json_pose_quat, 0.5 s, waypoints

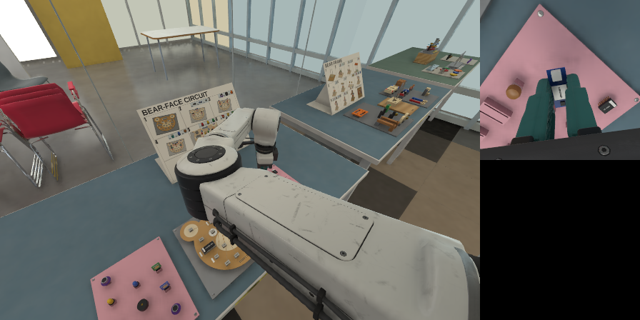R 841 -234 64, 1 -1 -100, 78 -62 1, 17. Base. Camera 507 142 584, 57 -47 -67, -63 -78 0
{"arm": {"position": [0.841, -0.234, 0.064], "rotation": [0.005, 0.901, 0.434, 0.001], "gripper": 0.017}, "base": [0.000, 0.000, 0.000]}

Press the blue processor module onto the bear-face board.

{"arm": {"position": [0.823, -0.048, 0.077], "rotation": [0.002, 0.750, 0.661, -0.004], "gripper": 0.000}}
